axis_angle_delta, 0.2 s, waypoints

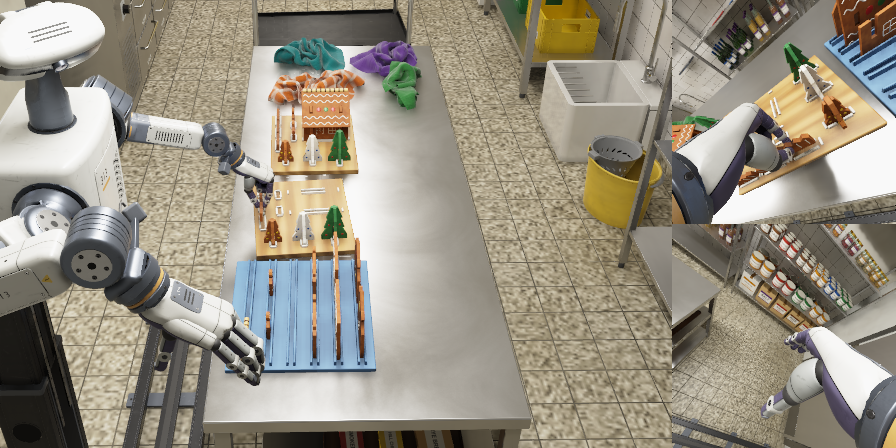R 366 -507 1430, 0 0 -100, 100 0 0, 96, tips 15 -12 123, 21 106 124, 4 106 125, -13 107 122, -28 104 102. L 345 573 926, 2 0 -100, -99 -13 -2, 0, tips 15 -37 124, 17 -55 126, 6 -45 63, -11 -43 56, -22 -42 51. Base. Camera 511 -1254 2189, 1 81 -59, 100 -1 1

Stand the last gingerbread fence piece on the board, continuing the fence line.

right position: 0.0 0.0 0.0
left position: 0.0 0.1 0.0; rotation: 0.96 0.26 0.12 0.1; thumb: 0.1 -1.1 -0.3; index: 0.1 1.1 -0.4; middle: 0.0 0.0 0.0; ring: 0.0 0.0 0.0; little: 0.1 0.1 0.1
base: 0.0 0.0 0.0
